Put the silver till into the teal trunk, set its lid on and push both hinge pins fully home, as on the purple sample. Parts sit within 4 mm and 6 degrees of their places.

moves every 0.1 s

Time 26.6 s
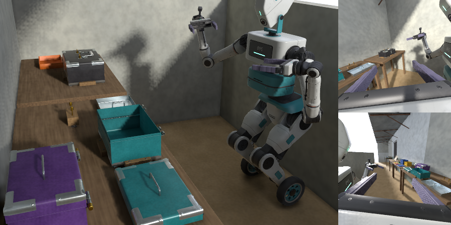C523 R553591783510507401401515491128e570658856 L610614676420507560560498580128e682677664

hold
R500497500 L500497500
R500490500e500490500 L500490500e500491499
R500482500e500482500 L500482500e500482500
R500477500e500477500 L500477500e500478500
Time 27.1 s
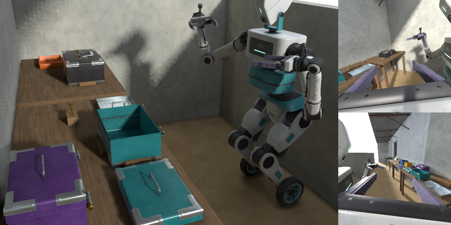C523 R553585783510507401401514491128e570653856 L610608676420507560560498580128e682673663

R500477500e499477501 L500477500e500477499
R500479500e500479500 L500479500e500479500
R500485500e502484499 L500485500e501483504
R500493500 L500493500e501492504
hold
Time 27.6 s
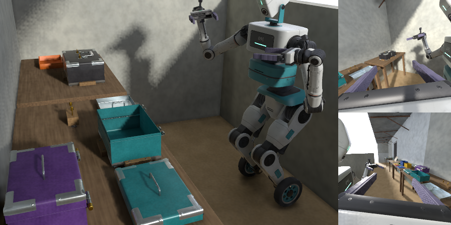C523 R553577783510507401401515491128e570644856 L610600676420507560560498580128e682663664

hold
hold
hold
L500500500
B501500507
B504500518
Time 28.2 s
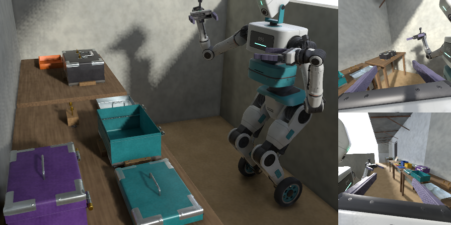C523 R553577781511507401402514490128e570644855 L612600676419507559559498581128e683663664

B507500531
B509500542
R500500499 L501500499 B511501553
R500500499 B512501561
B514501568
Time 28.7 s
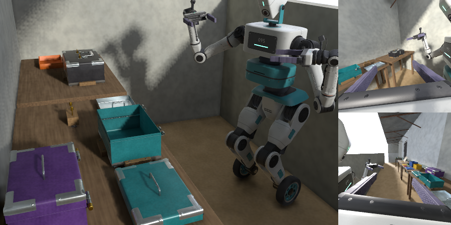C523 R548577757530507405405515472128e553644835 L626600664410507542542498591128e697663666

R500500499 B515501573
L500500500 B516501576
B515501576
B515501574
B514501569
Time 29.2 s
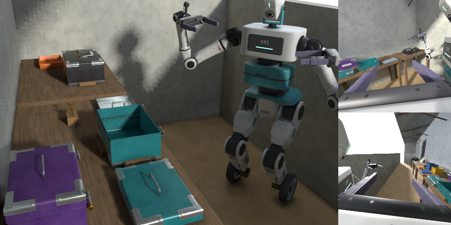C523 R551577720555507417417515446128e533644796 L652600653401507515515498599128e719663674

R500500500500500500500 B513501563
B511501555
R500500501 B509500545
B507500534
R499500501 L499500501 B505500522
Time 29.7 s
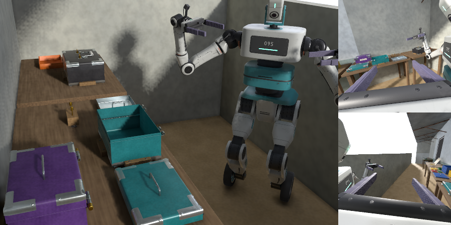C523 R557578698569507428428515432128e526644767 L668600650400507498497498600128e732663684

R499500501 L499500500 B502500510
L499500500 B505500501
B514500499
R499500499 B525500500
L499501498 B536500500
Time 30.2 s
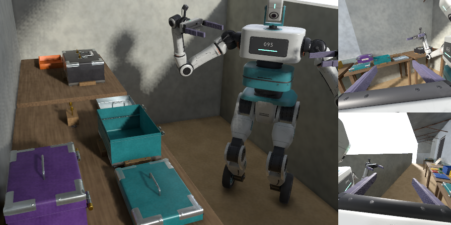C523 R554577690570507429429514432128e523644760 L666600643400507497497498600128e730663680

B545500500
B553500500
B559500500
B563500500
B565500500
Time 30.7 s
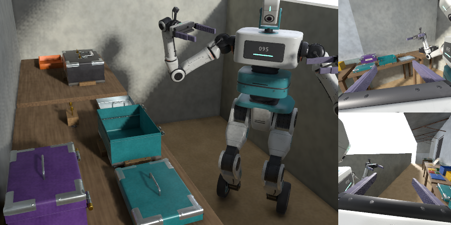C523 R541577662570507429429515432128e510644733 L652600615400507497497498600128e717663653

B566500500
B565500500
B563500500
B558500500
B551500500
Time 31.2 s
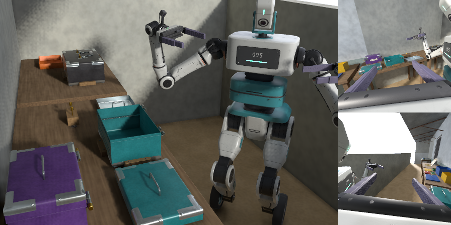C523 R526578631570507429429515432128e495644702 L637601584400507497497497600128e702663621

B543500500
B535500500
B525500500
B514500500
B505500498
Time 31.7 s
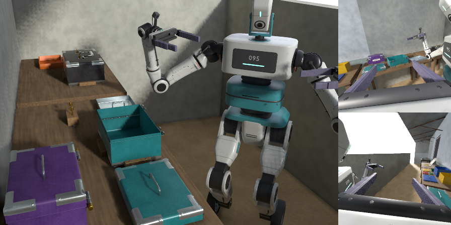C523 R519577618570507429429515431128e488644686 L631600571400507497497498600128e695663606

B502500490
B504500477
B508500463
R499501500 L498500499 B511500451
B513499441
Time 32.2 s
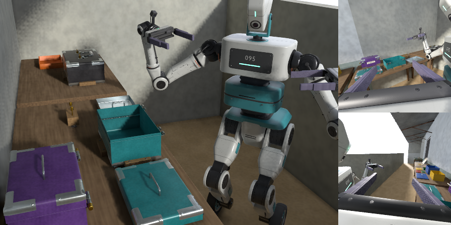C523 R511577628560507420420515441128e487644697 L615600566401507510510498600128e685663595

L499500500 B515499433
R499500501 B516499429
R500500500500501500500 B516499427
B515499427
R500500501 B515499430
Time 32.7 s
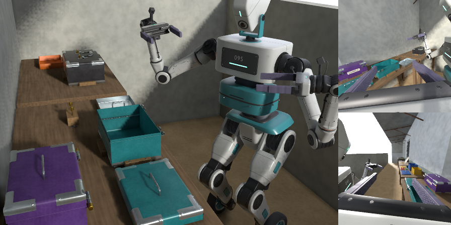C523 R496577651535507407407515466128e492644723 L579600563407507536536498593128e655663572

B514499437
B512499445
R500500499 B509500456
R501500499500499500500 B506500468
B503500482
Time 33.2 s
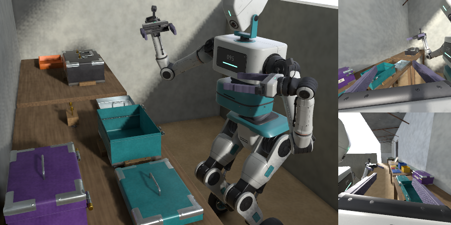C523 R490578667519507402403515482128e499644740 L557600566415507552552498586128e631663561

L501500500
R500499499 L502500500
hold
hold
hold
hold
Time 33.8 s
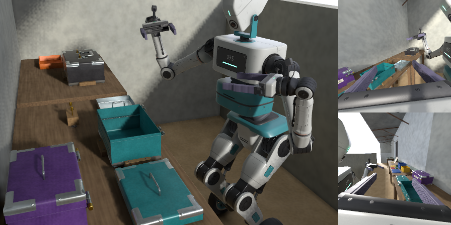C523 R490577667519507402403515482128e500644741 L557600566415507552552498585128e630663561

R495499497502502499460 L494500492500498497500
R489499493504505498460 L487499483501495494500
R482498488507509497460 L479498473501492491500
R476497485510512496500 L472497465502490488500
R473496484511514495460 L469498459502488486500
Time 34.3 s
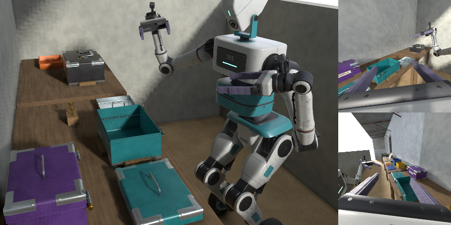C523 R482576662508517402402520495103e497635745 L548600555412518543542490590128e632654552

R472497484511515495460 L467499457501487485500
R472497484510515495460e489467502 L465502457501487486500e498461474
R472497484510514495472e487468494 L463506457501486487500e492466480
R472497484511514495500e486467488 L461512458500486489500e487473485
R472498486511515495500 L460517460498487492500e482481490
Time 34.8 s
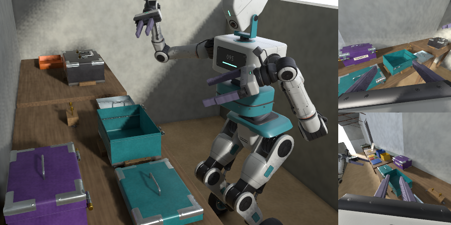C523 R467575653485538409407527526036e490617745 L529602532411540523516480597128e629635539

R473503487511515495500 L460522463498488494500e478491495
R473511489511514496500 L460525466497489495500
R474521494512513497500 L461528467496489496500
R475531499513513497500 L463530466496489496500
R477541503512512498500 L467532463495488495500
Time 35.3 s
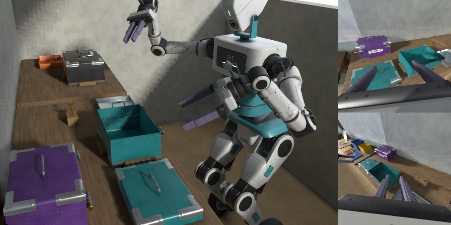C523 R453583648467559426420524555036e486607737 L509616513414550503494485599128e617632537

R480549507512511499500 L471533460494487494500
R482553510511510499500 L478533457493486493500
R485553511510509500500 L485534456493485492500
R487553513509511501500 L488539464495488493500
R490553514508513502500 L490542475496492496500e489511507
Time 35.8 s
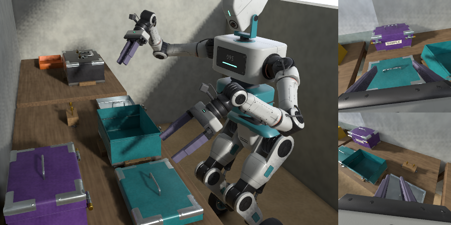C523 R443612654454572447433512573036e489614743 L498635491424561477470497595128e607631538

R494549514506515503500 L492537487
R498545515504516505500 L494526495499498499500
R502539515502517506500 L497512498
R504536513501516507500
R501539509500513506500
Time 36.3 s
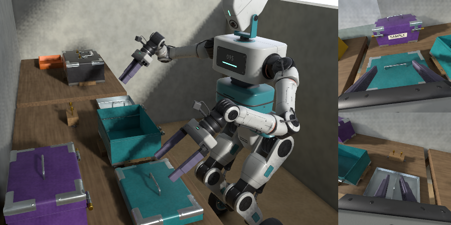C523 R442636661435569469457501590036e494622750 L496647487426562473466500594128e605635540

R498542505499509504500
R496535502499505502500
R497523500500502501500
R498512500
hold
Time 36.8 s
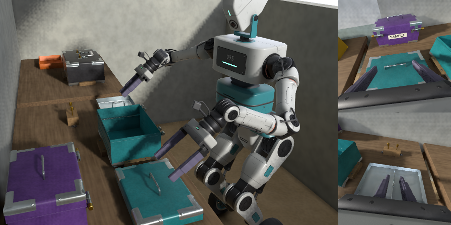C523 R441651663429566474466500594036e497628752 L495647487426562473466500594128e605635540

hold
hold
R495507498500500500494
R491516496
R487523495
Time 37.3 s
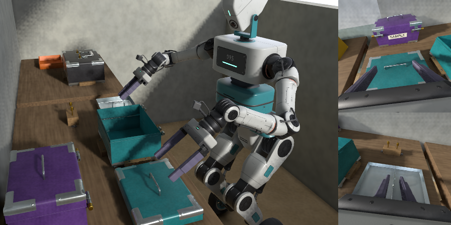C523 R438656661429566474466500594030e497629751 L495647487426562473466500594128e605635540

R485525495
R487521496
R492514497
R496508498
R498504499
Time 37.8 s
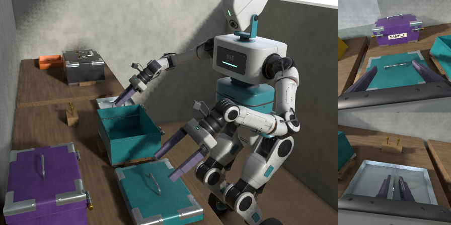C523 R433665660429566474466500594030e498633749 L495647487426562473466500594128e605635540

hold
hold
R500499500500500500470
hold
hold
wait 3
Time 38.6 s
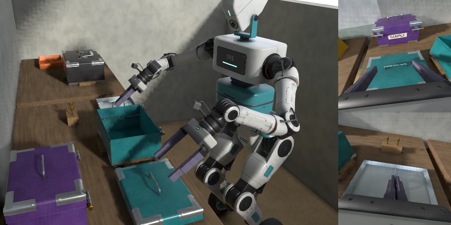C523 R433664660429566474466500594005e498633749 L495647487426562473466500594128e605635540

hold
hold
R500491498
R500480497
R501465494
R502455493
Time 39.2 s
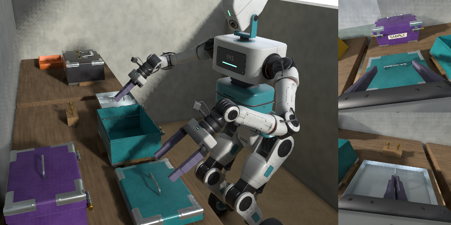C523 R433654658430566474466500594006e496631747 L495647487426562473466500594128e605635540

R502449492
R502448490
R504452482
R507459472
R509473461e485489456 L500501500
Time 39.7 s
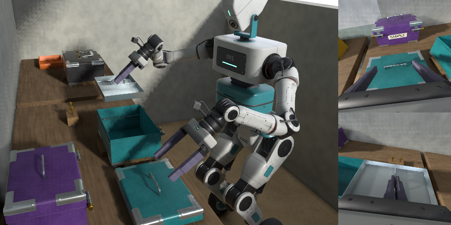C523 R436630648430566475466500594006e487624732 L495647487426562473466500594128e605635540

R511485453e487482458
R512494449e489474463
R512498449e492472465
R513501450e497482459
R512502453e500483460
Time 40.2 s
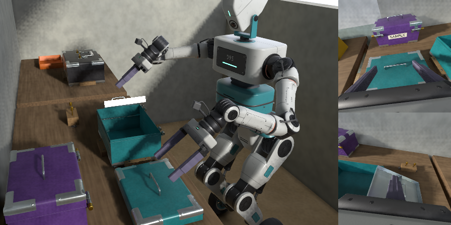C523 R443627620429566475466500594000e482612709 L495647487426562473466500594128e605635540

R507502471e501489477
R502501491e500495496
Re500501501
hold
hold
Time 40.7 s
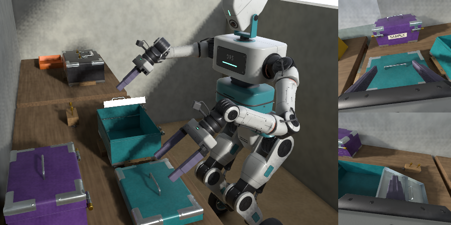C523 R444627615429566474466500594000e483609703 L495647487426562473466500594128e605635541

R500503506497500499536 L500500500
R499506514494500498500
R498510524490500496500
R498513530486500495500
R498515534484500495500
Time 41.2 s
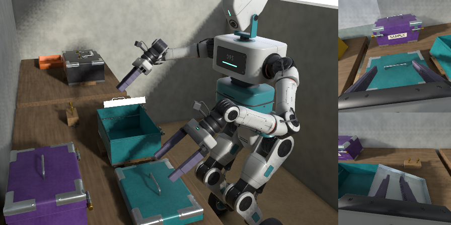C523 R443632627433564463467519592036e483616718 L495647487426562473466500594128e605635540

R498516536484500495500
R497518535484500494500
R496520530485499494500
R492524513490500497500
R488527495496500499500
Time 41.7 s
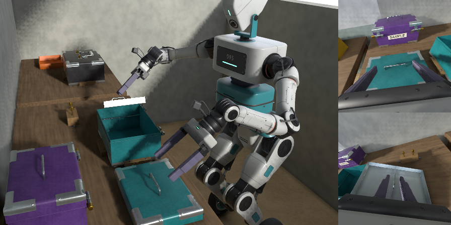C523 R440644640438559447469544585036e493623747 L495647487426562473466500594128e605635540

R489523488499500499500
R493514491
R496507495
hold
R500501499
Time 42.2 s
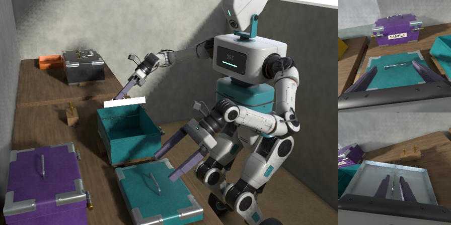C523 R437649636439559447469544584036e493626744 L495647487426562473466500594128e605635540

R500500499500500500464
hold
R500500500
hold
hold
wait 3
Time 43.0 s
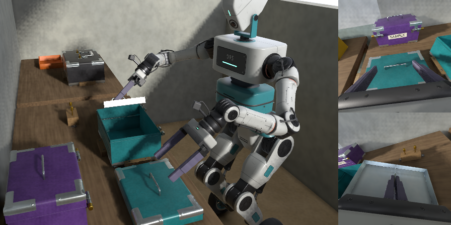C523 R437649636439559447469544584005e492627744 L495647487426562473466500594128e605635540

R500495500503500501500
R500490499506500502500
R501481497509500504500e489487483
R501475497512500505500e487484478
R502470497514500505500
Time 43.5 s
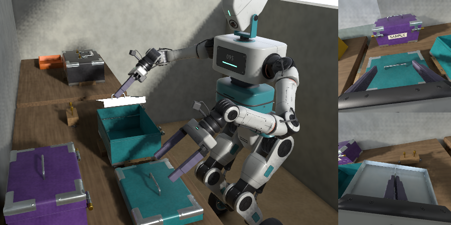C523 R437643635436563456468530590006e488622737 L495647487426562473466500594128e605635540

R502470497515500505500
R501471497515500506500
R501473497513500505500
R501479498510500504500
R501486499506500503500
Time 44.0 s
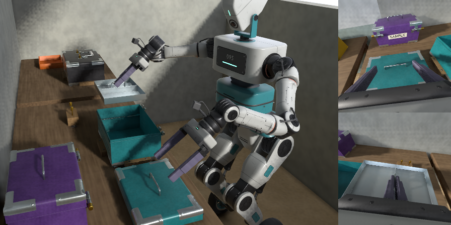C523 R438629634430566473466503594006e483613722 L495647487426562473466500594128e605635541

hold
R500498500
R500499500500500500500
hold
R501499498
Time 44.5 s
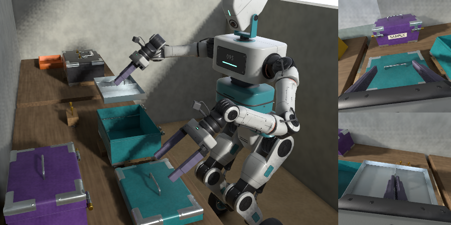C523 R438627634429566475466500594006e483612720 L495647487426562473466500594128e605635541

R503499490
R505499480
R509499466
R512499455
R514500449
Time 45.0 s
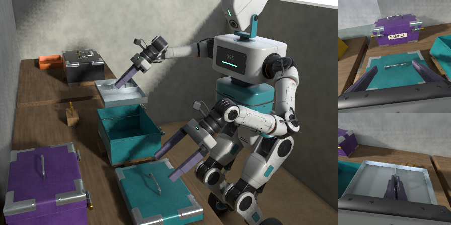C523 R442627620429566475467500594006e483611706 L495647487426562473466500594128e605635541

R514499447e506485453
R514499447e509481454
R514499447499499501500
R514500446
R514499447
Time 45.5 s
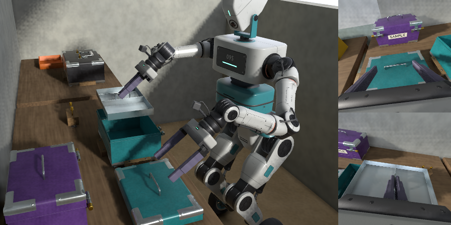C523 R449628591429566475467500594006e489604679 L495647487426562473466500594128e605635540

R514499449
R512502453e527488460
R508507468e519489474
R504512485
R500509496
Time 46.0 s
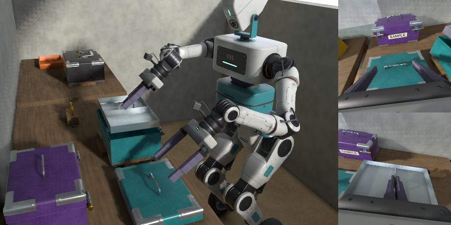C523 R455631571429565474466500594006e501600662 L495647487426562473466500594128e605635541

R500503499
hold
hold
R500508500
R500517500500500499500
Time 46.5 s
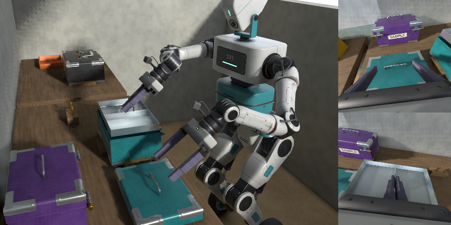C523 R455635570429566474466500594006e501601662 L495647487426562473466500594128e605635540

R500523500
R500524500
R501522501
R501516501
R501509500
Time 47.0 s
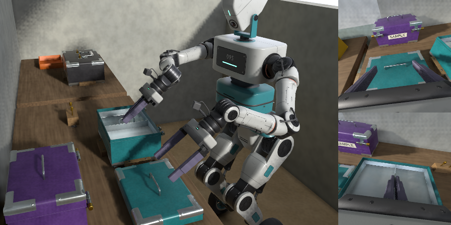C523 R455646570429566474466501594006e500608663 L495647487426562473466500594128e605635541

R500505500500500500524e500499499
Re499496501
hold
hold
hold
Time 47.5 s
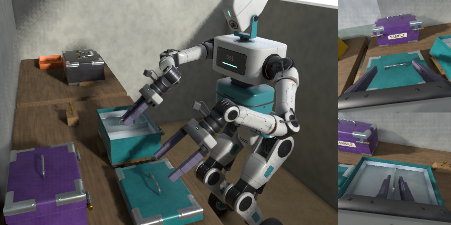C523 R455647570429566474466501594030e500607663 L495647487426562473466500594128e605635540

hold
R500501500
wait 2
R500491500 L496507498
R499481501500500500504 L490515496500500499500
R493472508500499500500 L486522495
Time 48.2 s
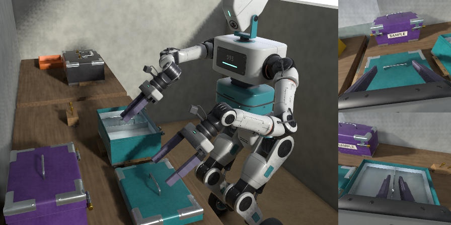C523 R454641571429566474466501594030e500605663 L493651486426562473466500594128e603635541

R485471517500497500500 L485524495501500499500
R475480527500495501500 L487521496
R469492534500493501500 L490513497
R465498537499492501500 L495508498
R465498537499492501500 L498503499499500500460
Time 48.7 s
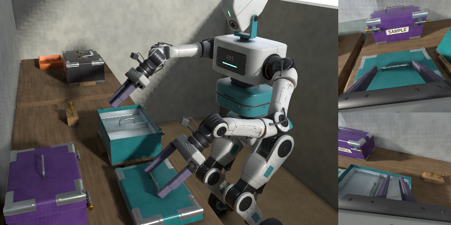C523 R439634587432564465455501589034e488603682 L487660484427563474466500594128e597635543

R466499537499493501500 L500501499499500500460
R466498537499493501500 L500500500500500500460
R466498538500493501500 L500500500
R466498538500493501500 L500500500500500500460
R466499537499493501500 L500500500500500500490
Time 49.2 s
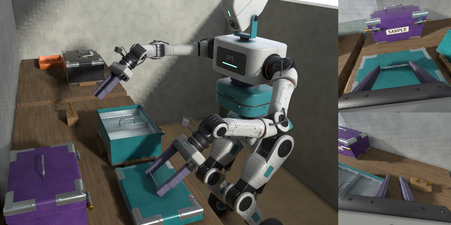C523 R420633608436563455443501582034e482605707 L487660484427563474466500594106e596636543

R466498537499492501500 L500500500500499500490
R466498538499492501500 L500500500500499500490
R466498538499493501500 L500500500500500500500
R466498538500493502500
R466498537500493502500
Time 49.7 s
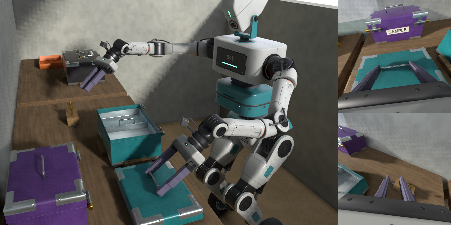C523 R401632628442560446432500573034e483607724 L487660484427563474466500594106e597636543

R466500538499493501500
R467503536499493501500
R470514527500494502500
R476526517500495502500
R485527507
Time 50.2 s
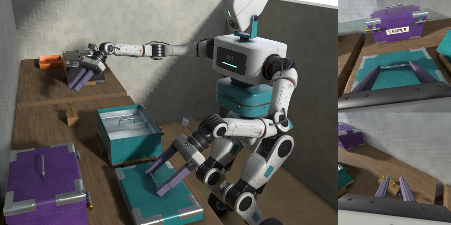C523 R385639643447559439424500565034e483611725 L487660484427563474466500594106e597636543

R492520501
R497510498
R500504499
hold
R500500500
L500498500
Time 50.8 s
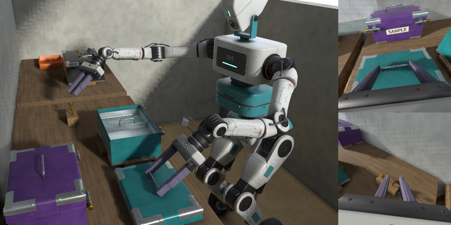C523 R384643642447558439424500566034e483613724 L487660484427563474466500594106e597636543

L500491501
L499479503
L497462506
L497451508
L497446509
